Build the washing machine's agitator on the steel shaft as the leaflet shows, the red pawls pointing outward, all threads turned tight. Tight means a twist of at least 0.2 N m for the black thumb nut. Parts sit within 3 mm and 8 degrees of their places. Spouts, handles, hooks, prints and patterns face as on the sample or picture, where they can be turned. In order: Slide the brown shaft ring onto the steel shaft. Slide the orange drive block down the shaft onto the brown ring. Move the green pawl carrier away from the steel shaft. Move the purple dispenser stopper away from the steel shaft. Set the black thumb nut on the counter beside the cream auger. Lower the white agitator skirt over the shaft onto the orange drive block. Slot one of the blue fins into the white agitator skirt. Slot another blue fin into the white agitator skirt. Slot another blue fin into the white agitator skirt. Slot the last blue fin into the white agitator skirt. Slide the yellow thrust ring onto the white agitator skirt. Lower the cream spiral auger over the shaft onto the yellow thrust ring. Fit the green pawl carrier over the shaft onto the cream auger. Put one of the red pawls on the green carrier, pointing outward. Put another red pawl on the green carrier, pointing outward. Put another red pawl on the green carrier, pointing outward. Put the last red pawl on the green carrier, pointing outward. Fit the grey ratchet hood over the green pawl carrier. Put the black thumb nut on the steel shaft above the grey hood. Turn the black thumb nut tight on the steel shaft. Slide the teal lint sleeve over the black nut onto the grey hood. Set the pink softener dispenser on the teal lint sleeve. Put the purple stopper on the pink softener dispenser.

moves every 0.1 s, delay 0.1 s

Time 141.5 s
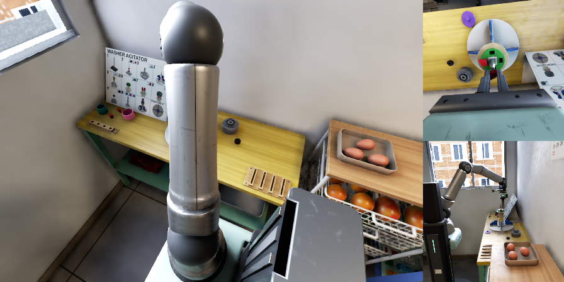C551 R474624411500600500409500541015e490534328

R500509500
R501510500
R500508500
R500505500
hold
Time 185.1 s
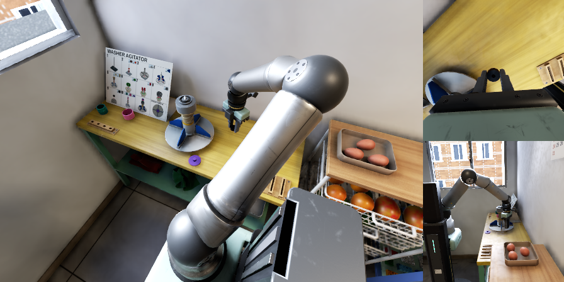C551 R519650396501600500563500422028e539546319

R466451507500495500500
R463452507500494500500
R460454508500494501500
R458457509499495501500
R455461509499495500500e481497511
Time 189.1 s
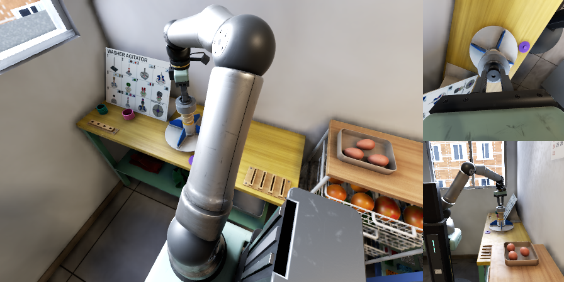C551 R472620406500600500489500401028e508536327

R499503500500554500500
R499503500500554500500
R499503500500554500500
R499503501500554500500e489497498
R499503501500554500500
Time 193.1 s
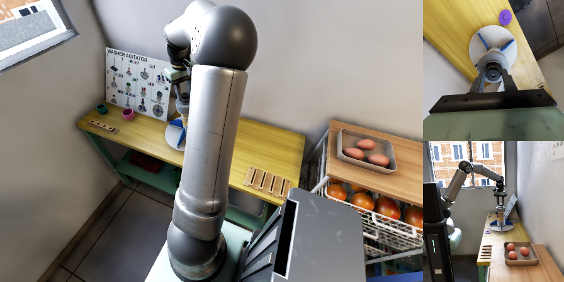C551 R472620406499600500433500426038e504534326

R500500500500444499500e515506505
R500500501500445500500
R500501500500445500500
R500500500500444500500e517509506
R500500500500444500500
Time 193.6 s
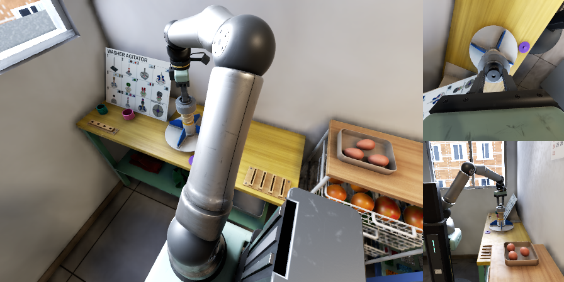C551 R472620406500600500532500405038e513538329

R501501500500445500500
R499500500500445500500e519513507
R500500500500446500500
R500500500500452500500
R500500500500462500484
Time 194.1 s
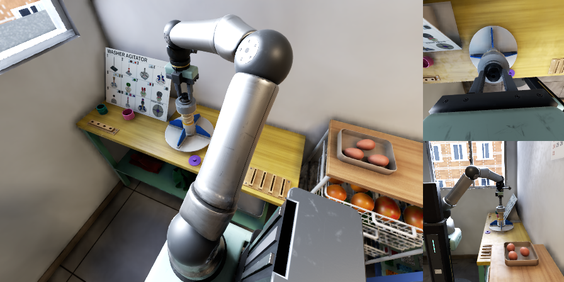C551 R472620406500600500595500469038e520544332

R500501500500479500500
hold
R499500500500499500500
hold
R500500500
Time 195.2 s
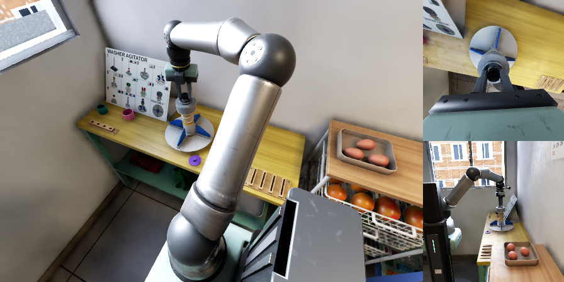C551 R472620406500600500598500479028e522545332

R500501499500552500500
R499501499500556500500
R499501500500557500500e483488493
R499501500500556500500
R499501500500556500500
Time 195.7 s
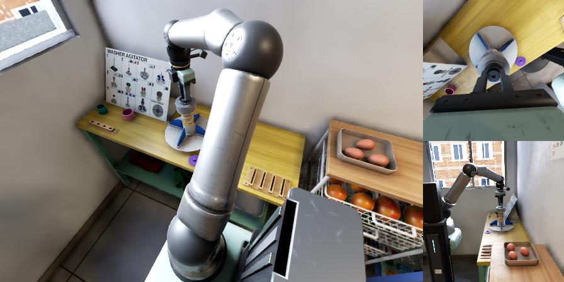C551 R472620406500600500536500407028e512538329

R499501500500557500500
R499501500500557500500e485493495
R499501500500556500500
R499501501500556500500
R499501501500556500500e487496496
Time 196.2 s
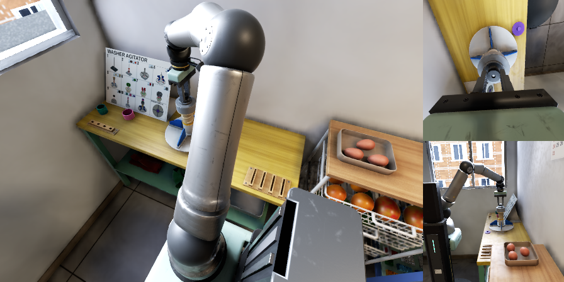C551 R472620406500600500444500417028e505535326

R499501501500556500500
R499500501500556500500
R500501501500555500500
R500501501500555500500e490498498
R500501501500556500500
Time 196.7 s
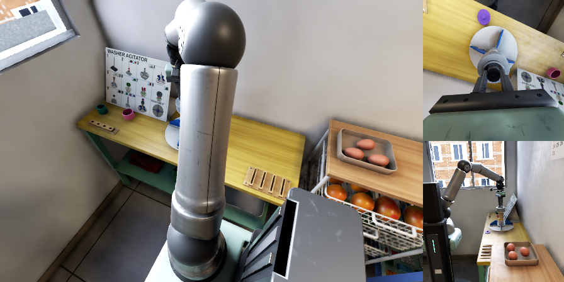C551 R472620406500600500400500508028e497532324

R500501501500556500500
R500501501500556500500e491498499
R501501501500556500500
R501501501500556500500
R501501501500556500500
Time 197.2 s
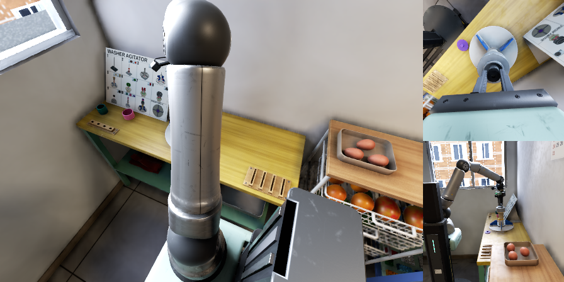C551 R472620406500600500459500591028e492531323

R501501501500554500500e492500499
R501500500500547499500
R501500500500538500500
R501500500500522500500
hold
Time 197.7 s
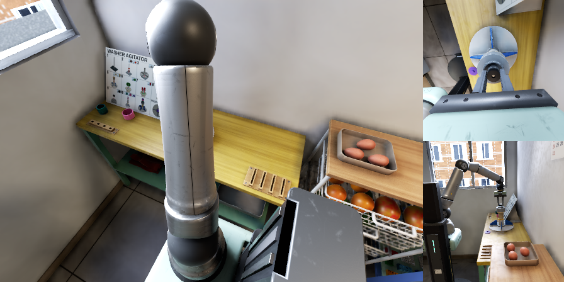C551 R472620406500600500548500588028e487530322

hold
R501500500500500500510
hold
hold
hold
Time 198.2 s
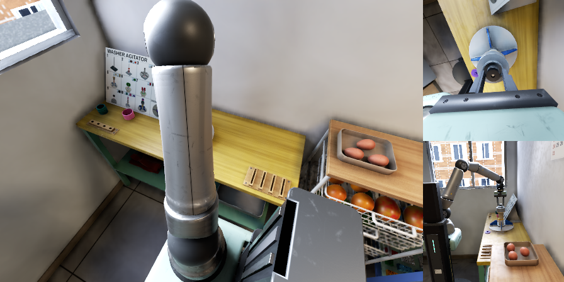C551 R472620406500600500554500584038e486530322

R499500500500497499500
R499500500500485500500
R500500500500470500500
R501500500500456500500e510501502
R500500500500448500500
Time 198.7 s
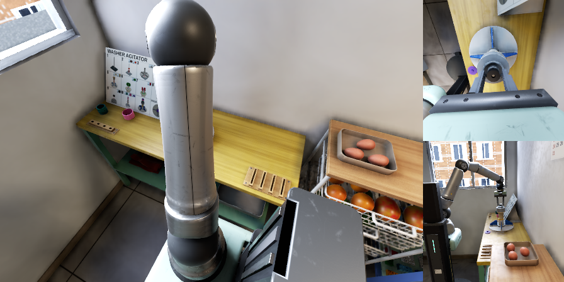C551 R472620406500600500524500597038e489531323

R501500500500445500500
R499500500500445500500
R500500500500444500500e512502503
R500500500500444500500
R501500500500445500500
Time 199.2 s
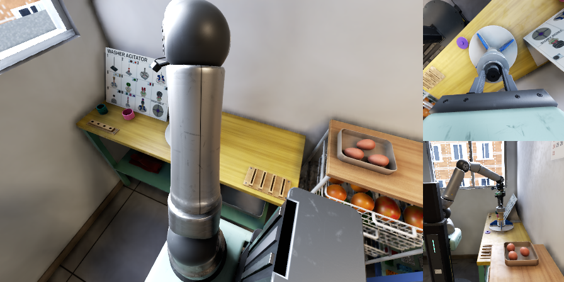C551 R472620406500600500436500576038e493531323

R499500500500444500500
R500500500500444500500e513503504
R500500500500444499500
R500500500500445500500
R500500500500445500500e514505504
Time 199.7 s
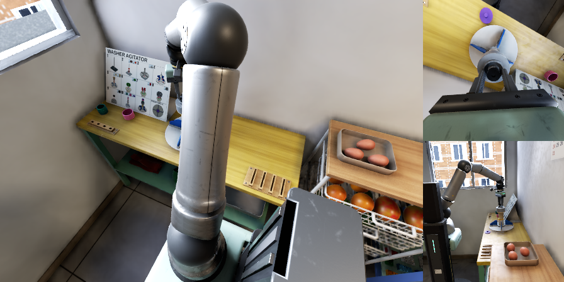C551 R472620406500600500405500470038e500533325

R501500500500444500500
R500500500500444500500
R499500500500445500500e516507505
R500500500500445500500
R501501500500444500500
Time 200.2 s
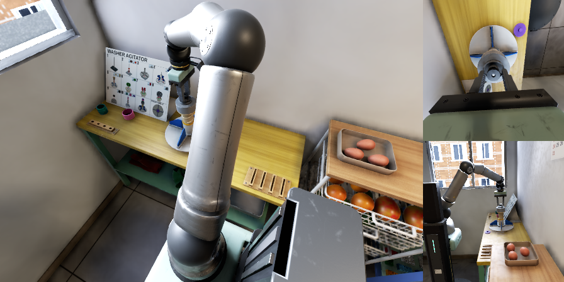C551 R472620406500600500469500405038e507535327

R500500500500444500500e517509506
R500500500500444500500
R500500500500444500500
R499500500500445500500e519513508
R500500500500446500500
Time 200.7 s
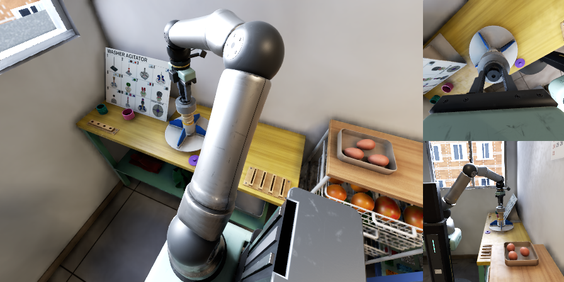C551 R472620406500600500576500435038e518542331

R501501500500453500500
R500501500500462500484
R500500500500479500500
R500500500500493500500
hold
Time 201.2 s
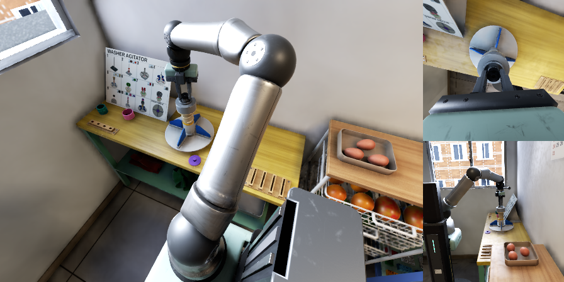C551 R472620406500600500600500495028e523546333

R500500500500503500493
R500500500500516500504
R500500500500531500500e492493496
R500501500500543500500
R500501500500552500500
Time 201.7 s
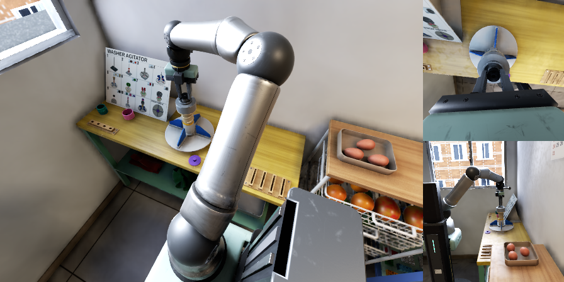C551 R472620406500600500593500464028e520543332

R500501500500555500500
R500501500500556500500e484489493
R500501500500556500500
R499501500500555500500
R499501500500555500500
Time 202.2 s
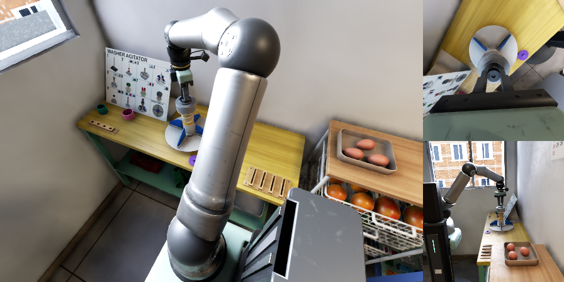C551 R472620406500600500515500401028e510537328

R499501500500556500500e485494496
R500501500500556500500
R500501501500556500500
R500501501500556500500
R500501501500555500500e488497498
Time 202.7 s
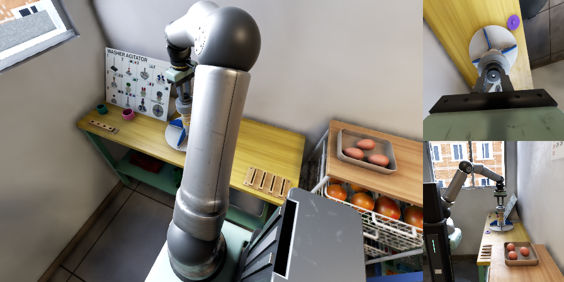C550 R472620406500600500421500439028e501533325

R500501501500555500500
R500501501500556500500
R500500501500556500500
R500500501500556500500e491498499
R500501501500556500500
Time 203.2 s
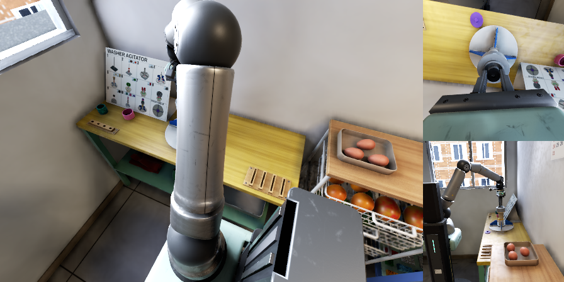C551 R472620406500600500404500529028e495532324

R500501501500556500500
R500501501500555500500
R500501501500555500500e492499499
R500501501500556500500
R501501500500554500500
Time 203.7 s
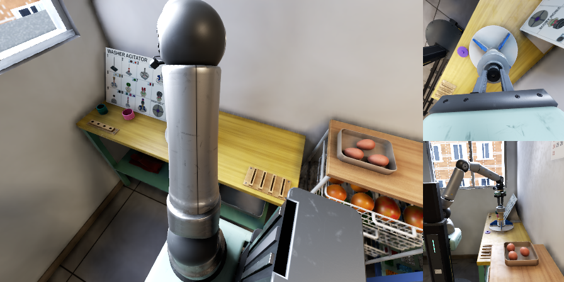C551 R472621406500600500479500598028e490531323

R501500500500547500500
R500500500500538500500
R500500500500522500500
hold
hold
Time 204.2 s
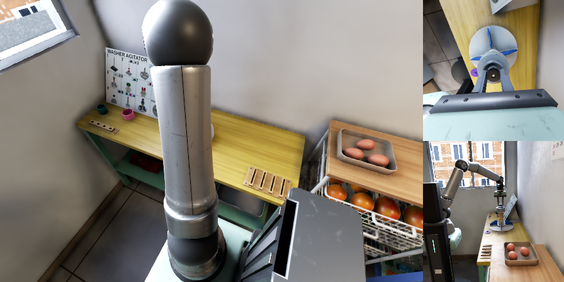C551 R472621406500600500553500585028e486530322

R500500500500500500510
hold
hold
hold
R500500500500497500500
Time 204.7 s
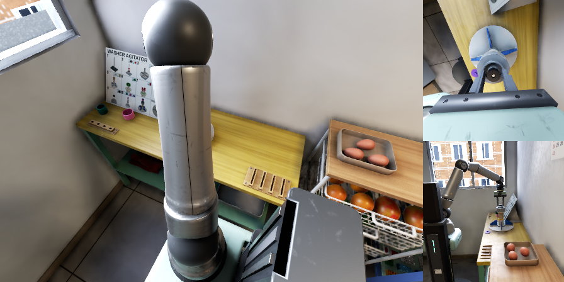C551 R472621406500600500554500584038e486530322

R500500500500485500500e506501501
R500500500500470500500
R501500500500456500500
R500500500500448500500
R500500500500445500500
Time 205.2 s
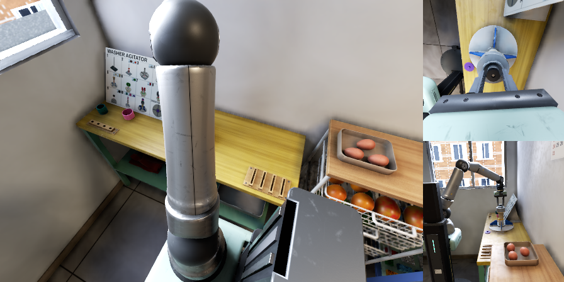C551 R472620406500600500514500599038e488531323

R500500500499444500500e512502503
R500500500500444500500
R501500500500445500500
R499500499500444500500
R500500500500444500500e513503504
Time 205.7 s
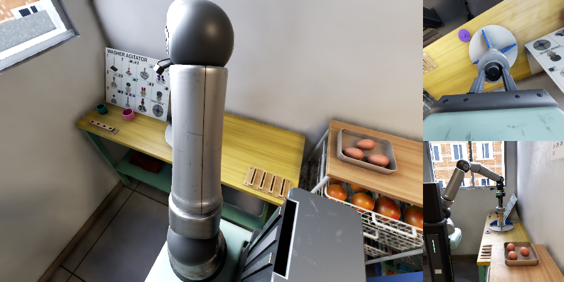C551 R472620406500600500421500561038e494531324

R500500500500445500500
R500500500500445500500
R500500500500444500500e513504504
R500500500500444500500
R500500501500444500500
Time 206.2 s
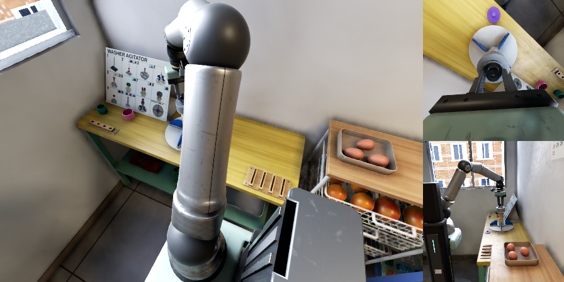C551 R472621406500600500408500461038e501533325

R500500500500444500500e515506505
R501501500500445500500
R500500500500445500500
R499500500500444500500e517508506
R500500500500444500500
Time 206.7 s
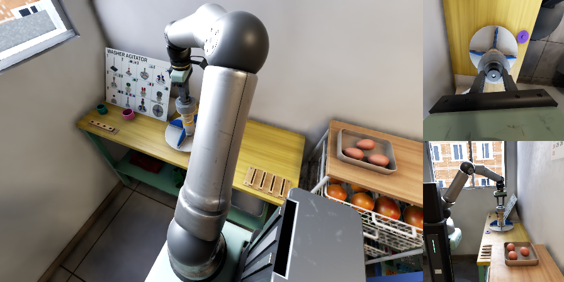C551 R472621406500600500501500400038e510537328

R501500500500445500500
R499500499500445500500e518512507
R500500500500444500500
R501501500500446500500
R500500500500453500500
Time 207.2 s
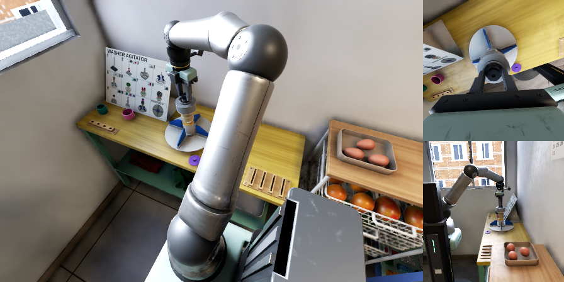C551 R472620406500600500588500452038e520543332

R500500500500462500484e514512506
R499500500500478500500
hold
hold
R500500500500503501500
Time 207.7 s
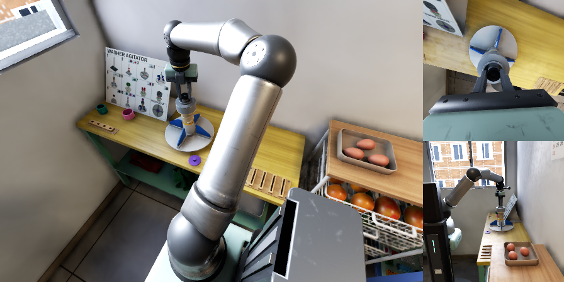C551 R472620406501600500600499496028e523546334

R500501500500516501493
R500501500500531500504
R500501500500543500500
R500501500500551500500
R500501500500555499500e483488494
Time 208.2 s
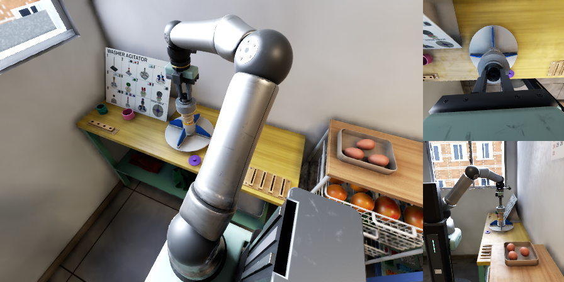C551 R472620406500600500584500446028e517541331

R500501500500556499500
R500501500500556500500
R500501500500556500500
R500501500500555500500e485493495
R500501500500555500500
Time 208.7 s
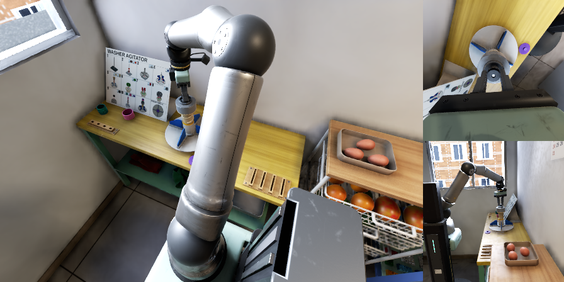C551 R472621406500600500494500400028e508536327

R500501500500556500500
R500501500500556500500
R500501500500556500500e488496498
R500501500500556500500
R500501501500556500500
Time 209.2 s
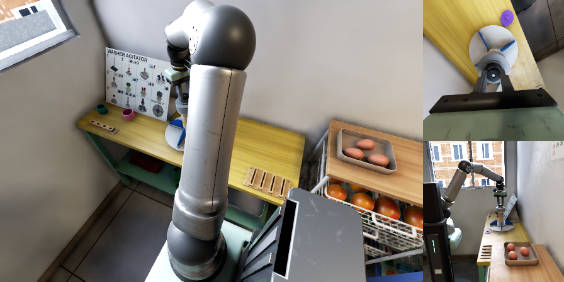C551 R472621406500600500410500457028e500533325

R500501501500555500500
R500501501500555500500
R500501501500556500500e491499499
R500501501500556500500
R500501501500556500500
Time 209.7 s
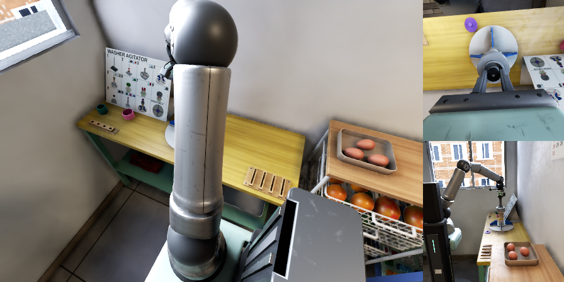C551 R472621406500600500418500558028e493531324

R500501501500556500500
R500501500500555500500e492499499
R500501500500556500500
R500501500500555500500
R500501500500547500500
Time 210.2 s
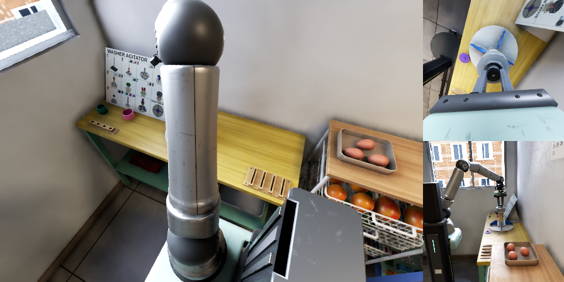C551 R472621406500600500500500600028e489531323

R500501500500537500500
R500501500500522500500
hold
hold
hold
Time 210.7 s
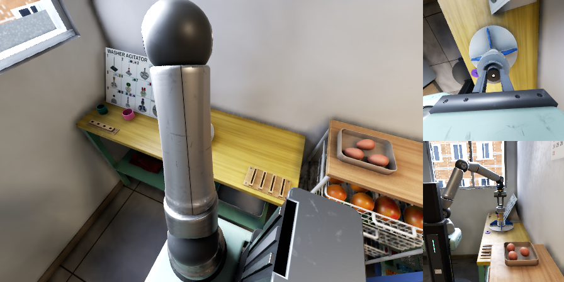C551 R472621406500600500554500584028e486530322

R500501500500500500510
hold
R500500500
hold
R500499500500491500500
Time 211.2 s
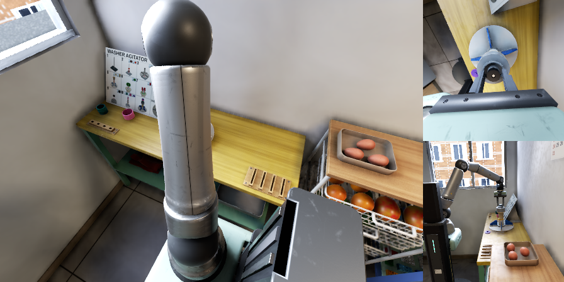C551 R472621406500600500554500584038e486530322

R500500500500477500500e507501502
R500500501500463500500
R501500501500452500500
R499500500500446500500
R500500499500444500500e511501502
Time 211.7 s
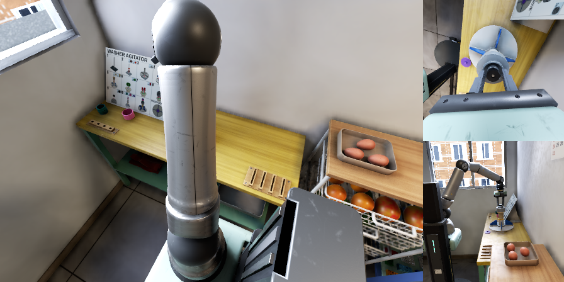C551 R472621406500600500484500599038e489531323

R500500500500444500500
R501500500500444500500
R500500500500444500500
R500500500500445500500e513503504
R500500500500445500500
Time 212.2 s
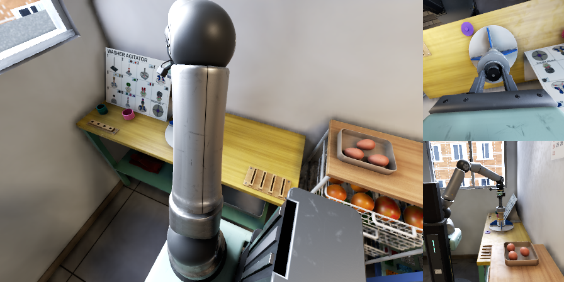C551 R472621406500600500406500533038e496532324

R500500500500444500500
R499500500500444500500
R500500500500444499500e514505504
R501500500500444499500
R501500500500445500500
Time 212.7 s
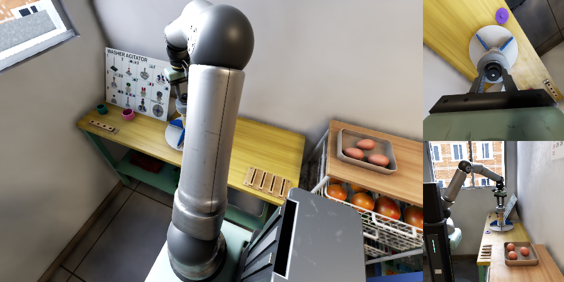C551 R472621406500600500425500434038e503534326

R500501500500444500500
R500501500500444500500e517507506
R500500500500445500500
R500500500500445500500
R499500499500444500500e517510507
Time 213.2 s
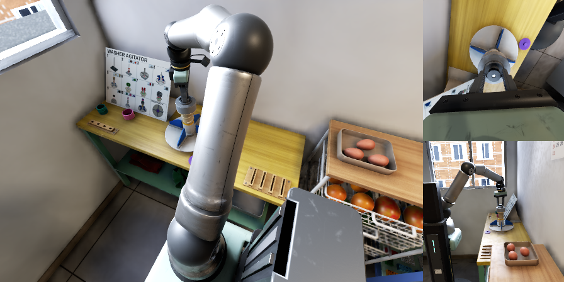C551 R472621406500600500511500401038e509537328

R500500500500444500500
R501500500500444500500
R500500500500444500500e518513508
R500500500500449500500
R500501501500457500500
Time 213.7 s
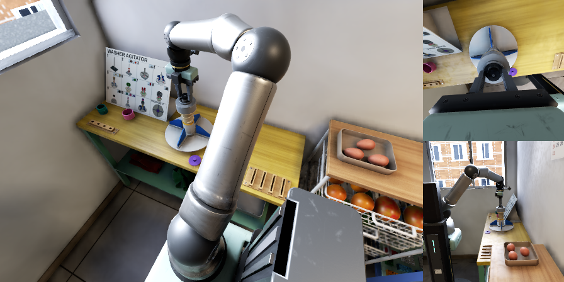C551 R472621406500600500592500461038e519542331

R499500500500470500484
R500500500500487500500
hold
hold
hold
R500500500500500500493
R500500500500500500504
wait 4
R500500500500514500500
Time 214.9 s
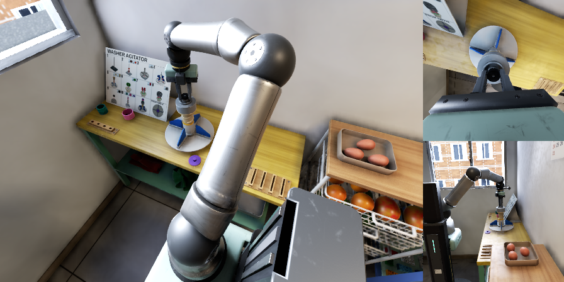C551 R472621406500600500600500496028e523546333

R500500500500530500500e493494497
R500500500500541500500
R500500500500548500500
R500500500500551500500
R500500500500551500500
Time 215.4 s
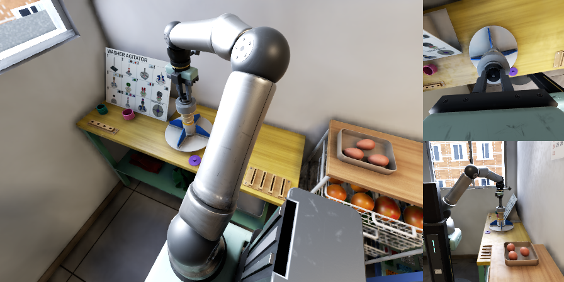C551 R472621406500600500575500434028e516540330

R499500500500551500500e485491494
R499500500500551500500
R499500500500552500500
R499500500500552500500
R499500500500551500500e487495497
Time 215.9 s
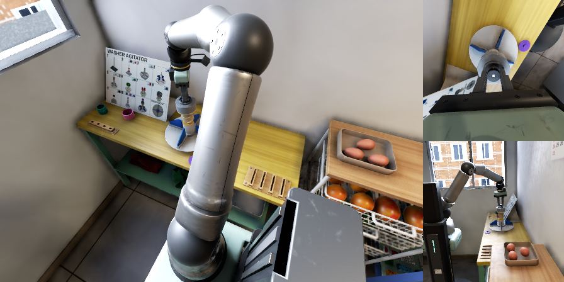C551 R472621406500600500496500400028e508536328

R499500500500551500500
R499500501500551500500
R499500501500551500500
R500500501500552500500e489497498
R500500501500552500500
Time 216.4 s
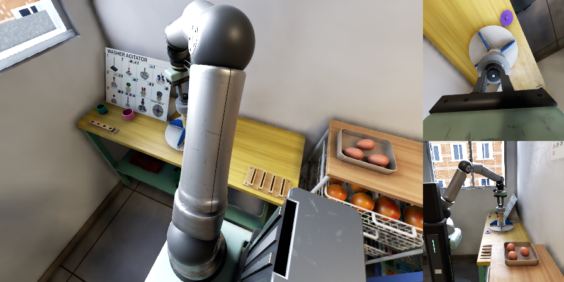C551 R472621406500600500415500448028e501533325

R500500501500552500500
R500500501500551500500
R500500501500551500500e492498499
R500500501500551500500
R500500501500552500500
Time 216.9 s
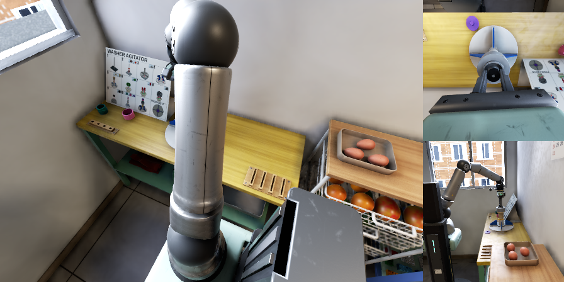C551 R472621406500600500414500551028e494531324

R500500501500552500500
R500500501500552500500
R501500501500551500500e493500499
R501500501500551500500
R501500500500551500500
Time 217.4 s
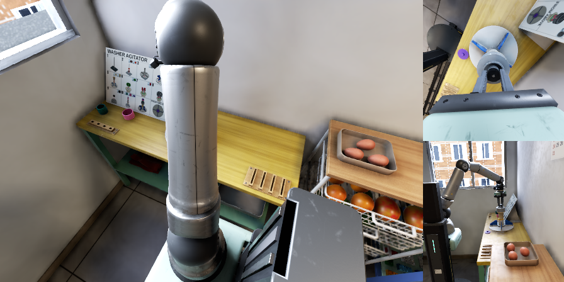C551 R472621406500600500495500600028e489531323

R501500500500544500500
R501500500500534500500
R501500500500520500500
hold
hold
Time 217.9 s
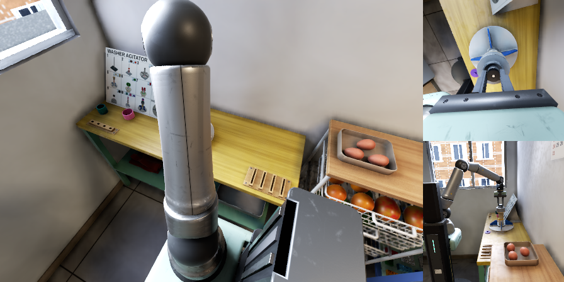C551 R472621406500600501553500585028e486530322

R500500500499500500510
hold
R501500500500499500500
hold
hold
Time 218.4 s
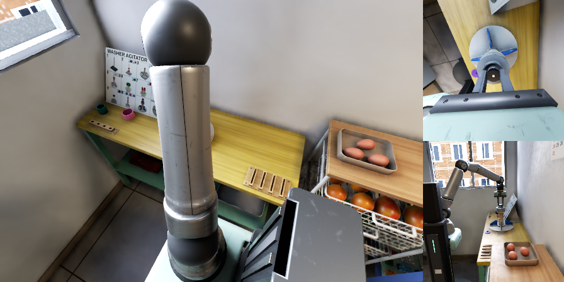C551 R472621406500600500554500584028e486531322

hold
R499500500500497500500
R499500500500485500500e506500501
R500500500500470500500
R501500500500457500500
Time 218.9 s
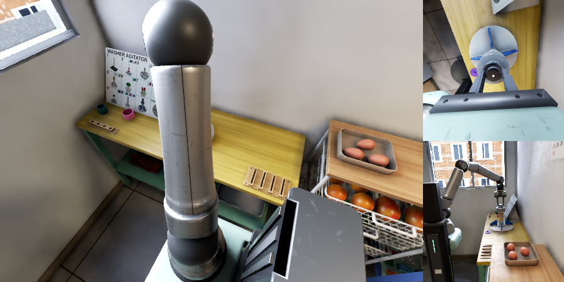C551 R472621406500600500545500589038e487531323

R499500500500450500500
R500500500500446500500
R500500500500445500500e512502502
R500500500500446500500
R501500500500446500500
